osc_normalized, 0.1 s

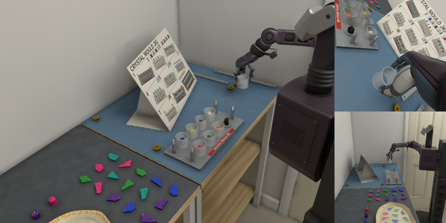R 489 -241 109, 0 -1 -100, 53 85 -1, 27, tips 13 12 104, 12 66 105, 6 37 54, -8 34 49, -18 33 44. Base. Camera -277 675 759, 68 -46 -57, -59 -80 -6

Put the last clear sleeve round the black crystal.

[-0.062, 0.120, 0.030, 0.006, -0.004, 0.035, 0.70, 0.000, 0.000, 0.000, 0.000, 0.000, 0.000, 0.000, 0.000, 0.000, 0.000, 0.000, 0.000, 0.000, 0.000, 0.000, 0.000, 0.000, 0.000]
